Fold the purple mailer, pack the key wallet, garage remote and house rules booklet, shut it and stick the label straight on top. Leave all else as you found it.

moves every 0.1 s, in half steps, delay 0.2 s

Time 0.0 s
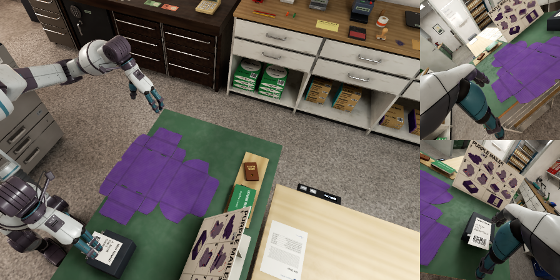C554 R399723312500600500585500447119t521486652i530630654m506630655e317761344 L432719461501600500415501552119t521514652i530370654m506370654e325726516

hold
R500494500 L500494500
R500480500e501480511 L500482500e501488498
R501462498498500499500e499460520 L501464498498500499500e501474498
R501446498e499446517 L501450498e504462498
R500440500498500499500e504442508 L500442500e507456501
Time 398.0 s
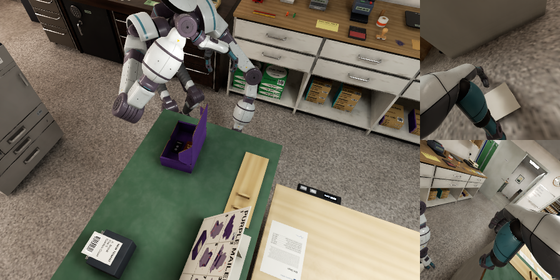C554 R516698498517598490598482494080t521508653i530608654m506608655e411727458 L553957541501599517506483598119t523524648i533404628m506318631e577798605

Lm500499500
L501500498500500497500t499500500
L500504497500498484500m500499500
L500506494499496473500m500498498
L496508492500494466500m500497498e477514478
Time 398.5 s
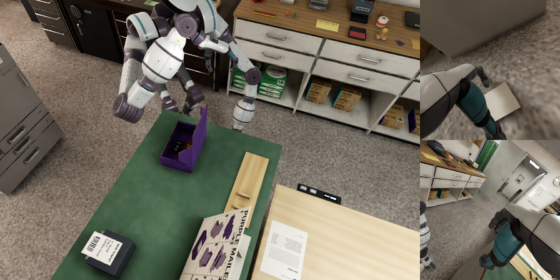C554 R516698498517598490598482494080t521508653i530608654m506608655e411727458 L553957541501599517506483598119t522525647i533404628m506316631e577798604

L501510493500494463500m500497498e471522488
L497510495500496463500m500498498e463528487
L501508493500496463500m500498497
L498510493500496463500
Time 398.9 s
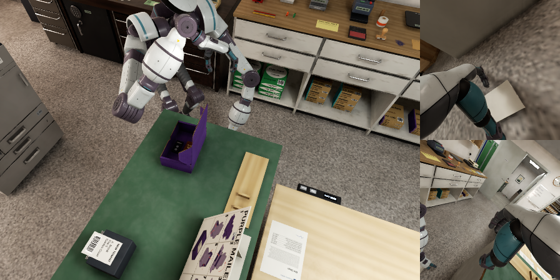C554 R516698498517598490598482494080t521508653i530608654m506608655e411727458 L554958539521596517498483598119t522525648i533404628m506313628e573800601

L498512493500494463500m500498498
L498512493500494463500m500499500
L498512493500496463500
L500518494499498476500
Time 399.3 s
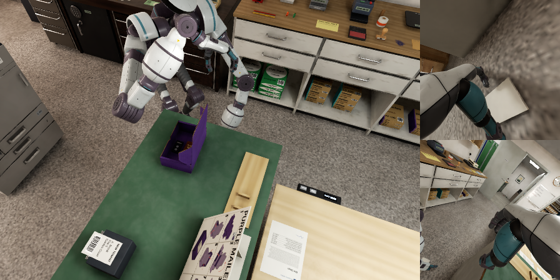C554 R516698498517598490598482494080t521508653i530608654m506608655e411727458 L555960538544588519491484598119t522525648i533404628m506311626e564806597

L498524499m500499499e455522488
L502524501m500499498
L497520500m500498498
L500514500
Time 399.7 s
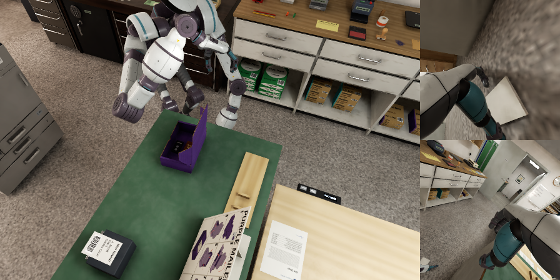C554 R516698498517598490598482494080t521508653i530608654m506608655e411727458 L556963537557580520486486598119t522525648i533404628m506310626e553813594

L498510499m500501501
Lm500500499
L502504501m500499499
Lm500501501
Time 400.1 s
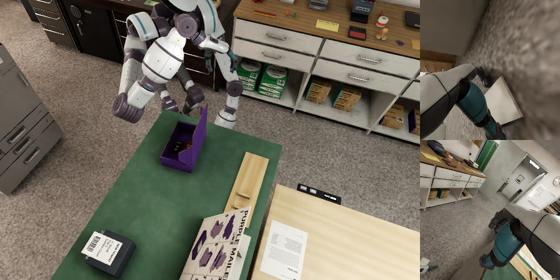C554 R516698498517598490598482494080t521508653i530608654m506608655e411727458 L555966537557579520486486598119t522525648i533404628m506309624e548815594

hold
Lm500501500
L500504500m500501500
L500506500
